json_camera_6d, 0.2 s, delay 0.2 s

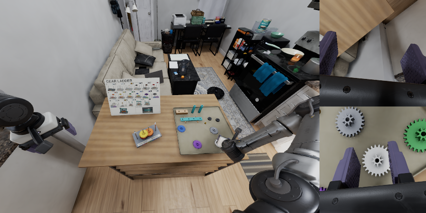R 419 216 699, 31 -3 95, 90 33 -28, 42. L -378 118 391, 0 64 77, -77 49 -41, 94. Base. Head -40 50. Camera 751, 0 -64 -77
{"right": {"position": [0.419, 0.216, 0.699], "rotation": [0.310, -0.942, -0.131, 0.901, 0.335, -0.277], "gripper": 0.042}, "left": {"position": [-0.378, 0.118, 0.391], "rotation": [0.642, 0.587, -0.493, -0.766, 0.492, -0.413], "gripper": 0.094}, "base": [0.000, 0.000, 0.000], "head": [-0.697, 0.872]}

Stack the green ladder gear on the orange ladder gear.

{"right": {"position": [0.505, 0.224, 0.703], "rotation": [0.387, -0.907, -0.163, 0.833, 0.420, -0.359], "gripper": 0.042}, "left": {"position": [-0.378, 0.118, 0.391], "rotation": [0.642, 0.587, -0.493, -0.766, 0.492, -0.413], "gripper": 0.094}, "base": [0.000, 0.000, 0.000], "head": [-0.696, 0.872]}
